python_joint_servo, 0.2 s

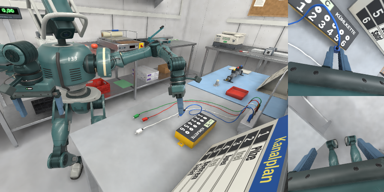R joints 109 13 -87 90 -71 97 -101, 417 8 144, 0 0 -100, 0 -100 0, 110. L joints 26 108 -26 101 97 -66 65, 409 556 102, 39 12 -91, 81 -51 28, 14. Torso joints 293. Base. Camera 889 270 465, -85 19 -49, 19 98 6
right.servo_j([1.903, 0.227, -1.521, 1.571, -1.244, 1.691, -1.769])
right.gripper.move(0.110)
left.servo_j([0.462, 1.885, -0.455, 1.764, 1.698, -1.152, 1.135])
left.gripper.move(0.014)
torso.move(0.293)
base.move(0.000, 0.000, 0.000)

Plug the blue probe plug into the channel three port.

left.servo_j([0.528, 1.959, -0.578, 1.812, 1.639, -1.034, 1.030])
left.gripper.move(0.000)
